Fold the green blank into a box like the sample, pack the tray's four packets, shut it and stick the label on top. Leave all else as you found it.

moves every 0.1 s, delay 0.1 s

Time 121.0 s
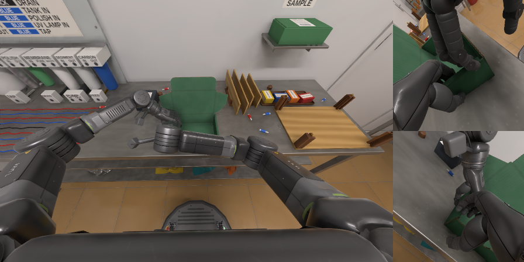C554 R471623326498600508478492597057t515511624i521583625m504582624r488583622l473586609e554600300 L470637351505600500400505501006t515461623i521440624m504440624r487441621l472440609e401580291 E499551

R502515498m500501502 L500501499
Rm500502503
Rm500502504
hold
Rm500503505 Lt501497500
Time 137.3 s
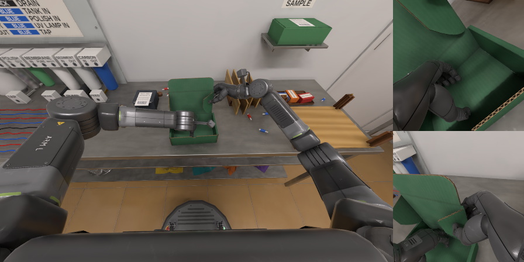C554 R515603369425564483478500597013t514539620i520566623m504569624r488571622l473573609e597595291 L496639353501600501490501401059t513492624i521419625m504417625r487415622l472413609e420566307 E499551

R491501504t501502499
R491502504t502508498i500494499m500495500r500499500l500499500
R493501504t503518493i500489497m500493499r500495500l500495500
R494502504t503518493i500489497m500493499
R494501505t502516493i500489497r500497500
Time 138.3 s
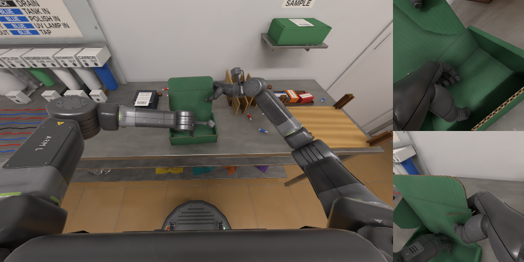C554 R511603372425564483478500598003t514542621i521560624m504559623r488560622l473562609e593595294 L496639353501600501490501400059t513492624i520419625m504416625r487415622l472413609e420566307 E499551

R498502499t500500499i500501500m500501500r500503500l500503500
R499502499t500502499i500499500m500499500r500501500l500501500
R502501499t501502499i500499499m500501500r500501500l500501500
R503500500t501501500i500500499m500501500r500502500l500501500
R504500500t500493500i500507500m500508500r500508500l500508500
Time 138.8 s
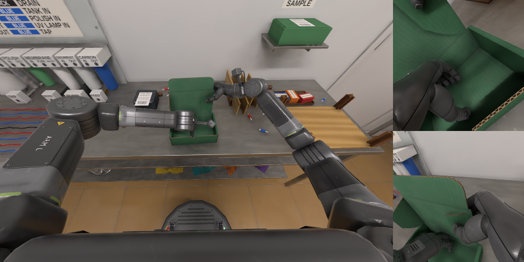C554 R512603371425564483477500597006t514540621i521562624m504561623r488563622l473565609e595595293 L497639353501600501490501401059t513492624i521419625m504416625r487415622l472413609e421566307 E499551

R505500500t500490502i500507501m500507501r500504500l500503500
R520497501t500486502i500510501m500508501r500506500l500506500
R539493502t501488502i500504501m500503501r500502500l500502500
R546491502t501483501i500507500m500507501r500507500l500507500
R538492501t501488500i500508500m500509501r500509500l500509500
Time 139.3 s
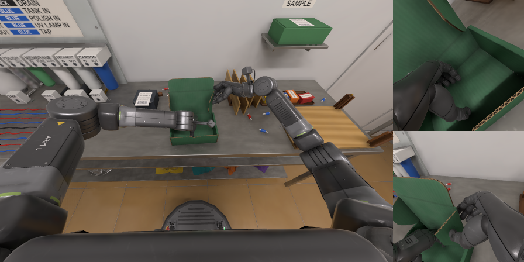C554 R523601371425564483478500597033t515523624i521573625m504570624r488571622l473573609e599594291 L497639353501600501490501401059t513492624i521419625m504416625r487415622l472413609e421566307 E499551

R521495501t500494500i500506500
R508498502
R501500502
hold
hold
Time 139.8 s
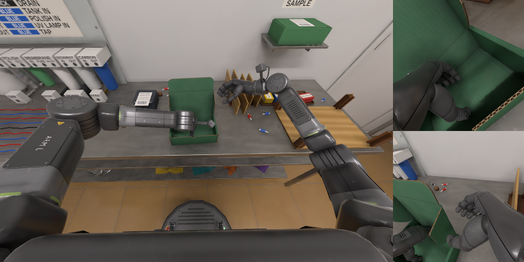C554 R530599371425564483477500597050t515514624i521579625m503578625r488580622l473581609e604592288 L496639353501600501490501401059t513492624i521419625m504416625r487415622l472413609e420566307 E499551

hold
hold
R498501502
hold
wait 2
R510487489500499499500 L497494497e499493501
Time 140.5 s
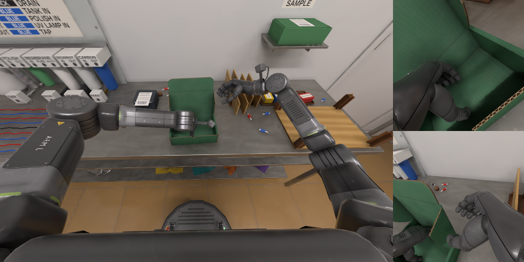C554 R530599371425564483477500597050t515514624i521579625m503578625r488580622l473581609e604592288 L496639353501600501490501401059t513492624i521419625m504416625r487415622l472413609e420566307 E499551

R520475478501499498500m501501500r500501500l500501500 L496471495
R521472475504496494500 L496450493503500501500
R512477477507493490500t500499500i500501500m500502500l500502500 L493443485502501503500t500501500i500499500e488467499
R504481482509492487500 L488447478502502505500e486467497
R501490489506494490500 L489466483502502504500e490477497
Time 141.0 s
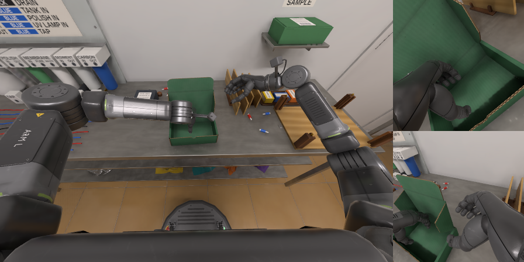C554 R538590361433572483471496596051t515514624i521580625m504580625r487580622l473583609e611588283 L494622348498600502489502401059t515490625i521416625m504415625r487415622l472413609e417557306 E499551

R499496496
L498499498
R499500501500500500500
R499499499
L499499499
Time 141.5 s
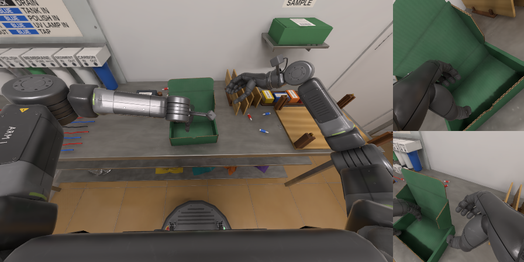C554 R538589360438577483467494594052t515513624i521580625m504581625r487580622l473583609e613585283 L492616345495600504488503401060t515491624i521415625m504415625r487415622l472413609e414551305 E499551

L499498498
R499497497501499498500 L496493495500500501500
R500494494504497495500t500499500i500501500r500501500 L492485490501501502500
R501490490507494491500 L487473483502502503500
R501488487509492488500m500501500r500501500l500501500 L482464476503504505500
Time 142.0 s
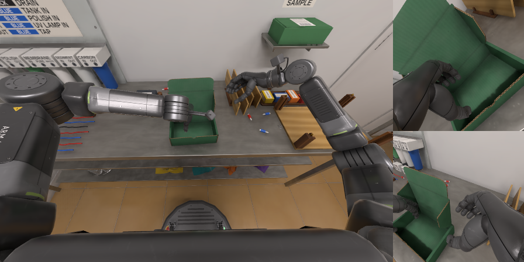C554 R538587359442580484464492593052t515513624i521581625m504581625r487581622l473583609e613584283 L490612342493600505487504401060t515491624i521415625m504415625r487415622l472413609e413550305 E499551

R501486486510491486500i500501500r500501500 L478461477503507506500e478471487
R501486485510491485500 L476463483502510505500
R502486486510491484500t500499500i500501500m500501500r500502500l500501500 L473467492501513504500
R501486486510491485500r500501500 L472472498501515503500
R501486486510491485500t500498500i500501500m500502500r500501500 L471474502501517503500
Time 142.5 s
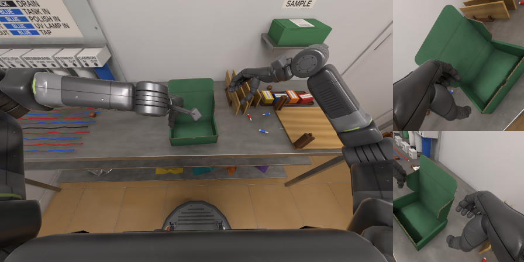C554 R541582353465594493448488585054t515512624i521582625m504582625r487583622l473585609e616578285 L479595335487599510471506404060t515491624i521415625m504415625r487415622l472413609e401538298 E499551

R501487485510491485500t500499500m500501500 L471473503501517502500
R502487485510491485500t500498500i500502500m500501500r500502500l500501500 L471473503501517502500
R502487485510490485500t500499500i500501500r500501500 L472474503502517502500r500499500
R502487485510490485500t500498500i500502500m500502500r500502500l500501500 L472473503502517502500
R502487485510491485500t500499500i500501500m500501500r500501500 L472474503501517503500
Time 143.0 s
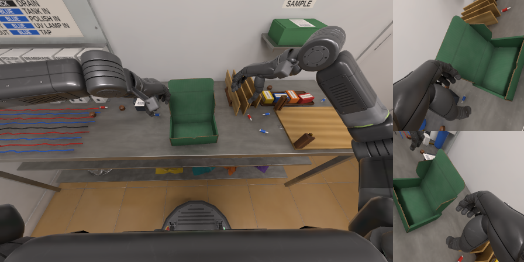C554 R543576347491599507432489573058t515510624i521583625m504583625r487584622l473586609e617572286 L465582337487598517444507417060t515491624i521415625m504415625r487415622l472413609e385535282 E499551

R502487485510491485500t500498500i500502500m500502500r500501500l500501500 L471473503501517503500
R502488485510491485500i500501500r500501500 L472474502501517503500
R502491489507493489500 L479480502501513501500
R501495494
hold
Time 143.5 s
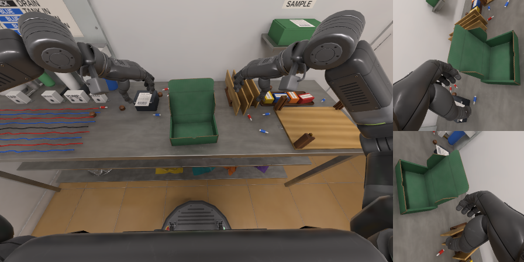C554 R545571341511597522421495561062t515508624i521585625m504585625r487585622l473587609e618567288 L453571338489597522425506434060t515491625i521415625m504415625r487414622l472413609e376536270 E499551

hold
hold
hold
hold
R500498498 L499499497
R501498497 L499499497
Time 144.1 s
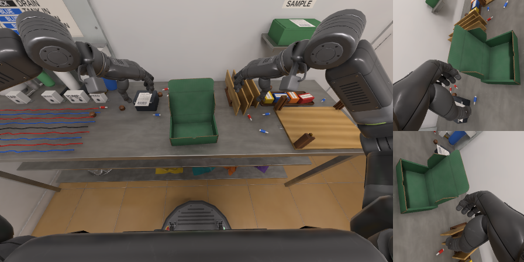C554 R545571341511597522421495561062t515508624i521585625m504585625r487586622l473587609e618566288 L453571338489597521425506435060t515491625i521415625m504415625r487414622l472413609e376536269 E499551

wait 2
R500499499
L500499499
hold
E489495
E463485
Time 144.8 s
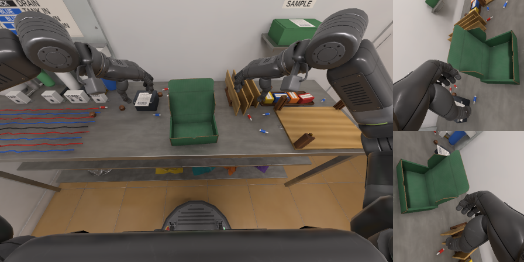C554 R545570340511597522421495561062t515508624i521585625m504585625r487586622l473587609e618566288 L452571338489597521425506434060t515491625i521415625m504415625r487414622l472413609e376536268 E499551

E429471
E395457
L500499499500500501500 E374449
E367446
E377450
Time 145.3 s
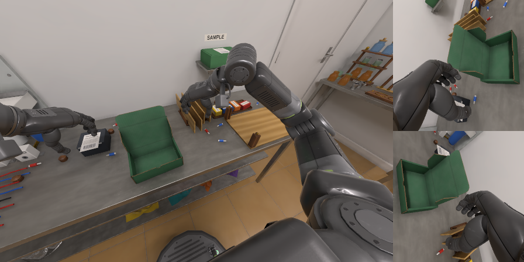C543 R493574346500597524402495521062t515508624i521585625m504585625r487586622l473587609e582570329 L411575304480597514460505409060t515491625i521415625m504415625r487414622l472413609e371540208 E474541

E403461
E439475
hold
hold
hold
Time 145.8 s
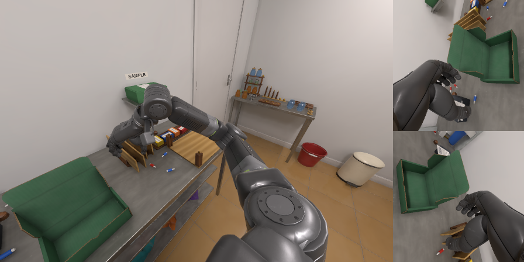C533 R447578331490597523402495480062t515508624i521585625m504585625r487586622l473587609e535574351 L388579259476597505500505400060t515491625i521415625m504415625r487414622l472413609e390544156 E450531

hold
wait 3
B500497500
B501491500
B503484500
B504477500
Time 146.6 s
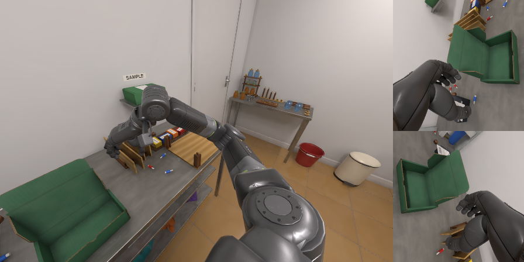C533 R446578331490597523402495480062t515508624i521585625m504585625r487586622l473587609e535574352 L388579259476597505501505400060t515491625i521415625m504415625r487414622l472413609e391544156 E450531

B504471500
B505465501
B506459501
B507454501
B508449500
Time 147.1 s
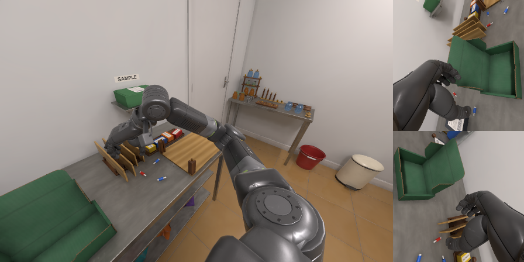C533 R446578331490597523402495480062t515508624i521585625m504585625r487586622l473587609e534574352 L388579259476597505501505400060t515491625i521415625m504415625r487414622l472413609e391544156 E450531

B508445500
B509440501
B509437501
B510435501
B510433500
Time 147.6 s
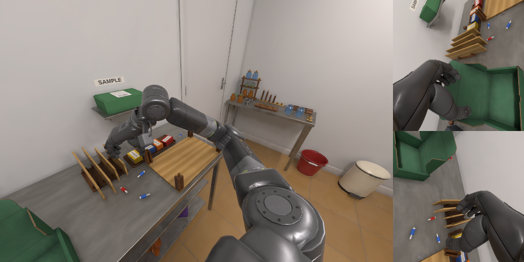C533 R446578331490597523402495480062t515508624i521585625m504585625r487586622l473587609e534574352 L388579259476597505501505400060t515491625i521415625m504415625r487414622l472413609e391544156 E450531

B511430501
B510429501
B510428501
B510429500
B511430501
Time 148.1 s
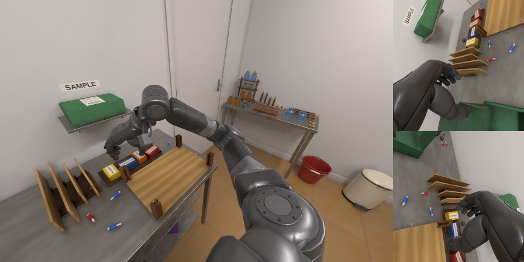C533 R446578330490597522402495480062t515508624i521585625m504585625r487586622l473587609e534574351 L388579258476597505501505400060t515491625i521415625m504415625r487414622l472413609e391544155 E450531

B511431501
B510433501
B509436500
B509440501
B509443501
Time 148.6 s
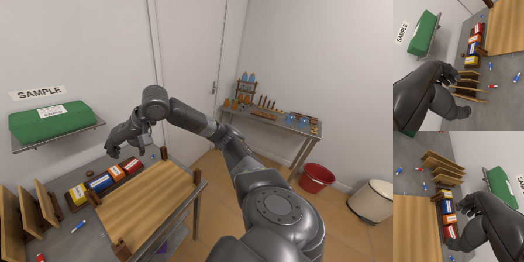C533 R446579330490597522402495480062t515508624i521585625m504585625r487586622l473587609e534574351 L388579258476597505501505400060t515491625i521415625m504415625r487414622l472413609e390544155 E450531

B508447501
B507451500
B506457500
B505463500
B505469501
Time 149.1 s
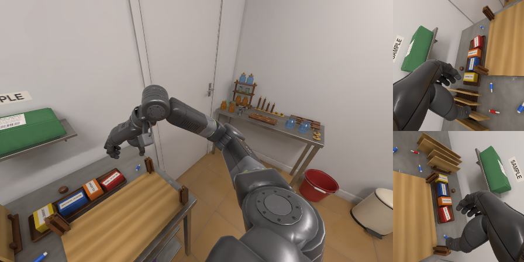C533 R446579330490597522402495480062t515508624i521585625m504585625r487586622l473587609e534574351 L388579258476597504501505400060t515491625i521415625m504415625r487414622l472413609e390544154 E450531

B504475501
B503481500
B502487500
hold
hold
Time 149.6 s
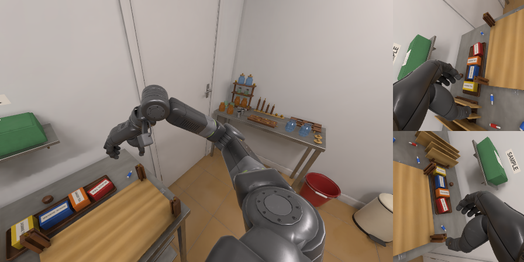C533 R446579330490597522402495480062t515508624i521585625m504585625r487586622l473587609e533574351 L388579258476597504501505400060t515491625i521415625m504415625r487414622l472413609e390544154 E450531

hold
hold
hold
hold
hold
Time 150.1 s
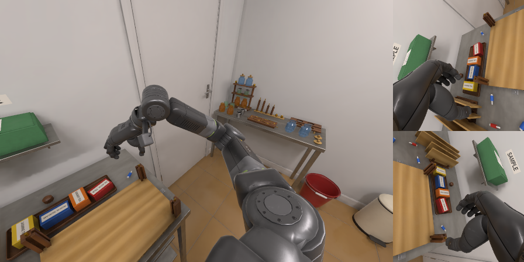C533 R446578330490597523402495480062t515508624i521585625m504585625r487586622l473587609e534574352 L388579258476597505501505400060t515491625i521415625m504415625r487414622l472413609e391544156 E450531

hold
hold
hold
E513503
E539509
E574517
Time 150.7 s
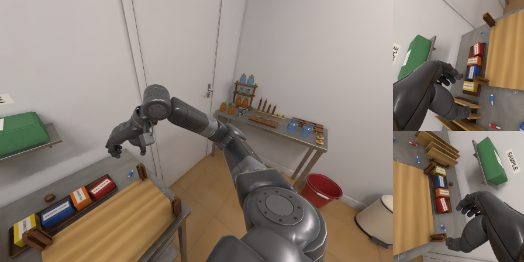C533 R449578332491597523402495482062t515508624i521585625m504585625r487586622l473587609e537574351 L389579261476597505498505400060t515491625i521415625m504415625r487414622l472413609e389544158 E451531

E607524
E630529
E638531
E633529
E611524
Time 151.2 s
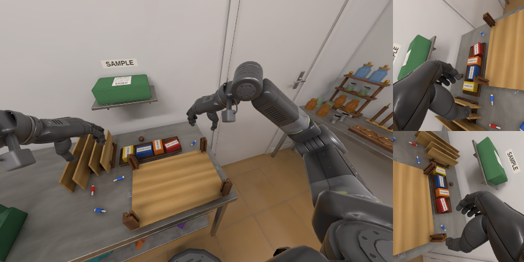C541 R516575345505597524408495540062t515508624i521585625m504585625r487586622l473587609e600571312 L427575319483597518443505418060t515491625i521415625m504415625r487414622l472413609e370540233 E485539

E578517
hold
hold
hold
hold
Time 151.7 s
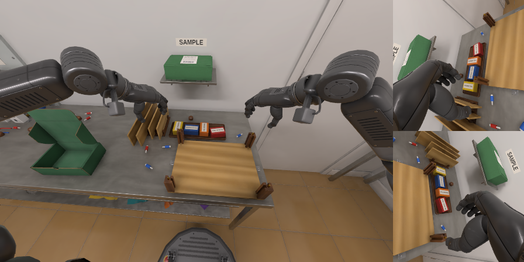C546 R555573334513597521427495568062t515508624i521585625m504585625r487586622l473587609e623569275 L462574340490597522419505441060t515491625i521415625m504415625r487414622l472413609e380539278 E504543

hold
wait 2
L513510513501492500500
L525521527502484500500
L534529536503480500500
L534528537504479500500
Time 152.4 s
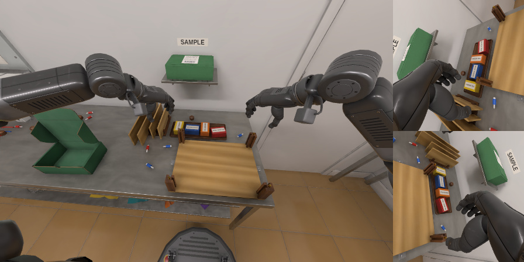C546 R555573334513597521427495568062t515508624i521585625m504585625r487586622l473587609e623569275 L468579347487597522428506431060t515491624i521415625m504415625r487414622l472413609e385538285 E504543

L534528537504479500500
L533528536504479500500e550504538
L532528535504479500500e553507534
L532527535504479500500
L533528536504479500500
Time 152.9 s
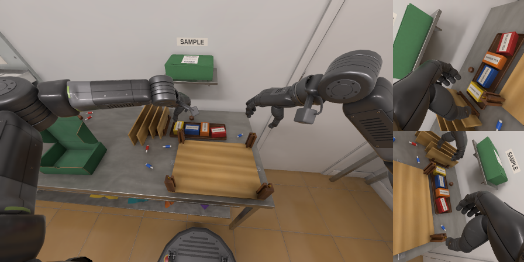C546 R555573334513597521427495568062t515508624i521585625m504585625r487586622l473587609e623569275 L484593366478595521456510411060t515491624i521415625m504415625r487414622l472413609e407540304 E504543

L532529536504480500500
L527531531504483500500
L521533525503486500500
L513536519502491500500e535522506
L507538514502495500500e525521503
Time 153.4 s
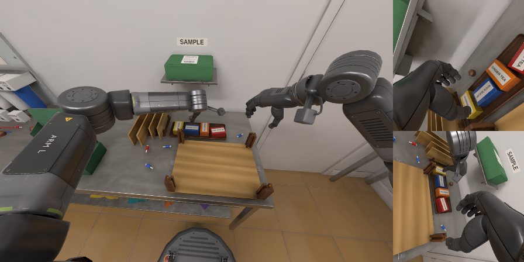C546 R555574334513597521427495568062t515508624i521585625m504585625r487586622l473587609e623569275 L497609381472594518484514402060t515491625i521415625m504415625r487414622l472413609e433550314 E504543

L502540510
L502538507
L500525504
hold
hold
